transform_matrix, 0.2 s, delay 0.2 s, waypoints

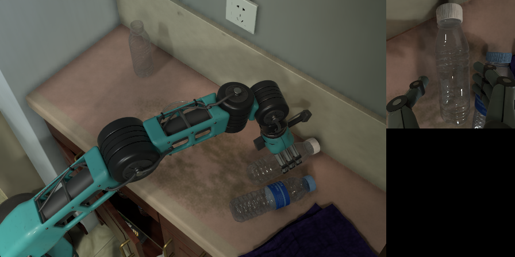R 239 -646 1061, 2 -25 -97, -91 -40 8, 67, tips 0 -42 122, 19 40 123, 0 40 123, -19 40 123. Camera -350 -408 2071, 56 -2 -83, -7 -100 -2
matrix: 0.405 -0.914 0.019 0.239 -0.883 -0.397 -0.250 -0.646 0.236 0.085 -0.968 1.061; gripper: 0.067; thumb: 0.000 -0.042 0.122; index: 0.019 0.040 0.123; middle: 0.000 0.040 0.123; ring: -0.019 0.040 0.123

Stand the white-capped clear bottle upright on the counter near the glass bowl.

matrix: 0.402 -0.916 -0.002 0.239 -0.897 -0.393 -0.204 -0.644 0.187 0.083 -0.979 1.038; gripper: 0.057; thumb: 0.000 -0.037 0.122; index: 0.019 0.035 0.123; middle: 0.000 0.035 0.123; ring: -0.019 0.035 0.123
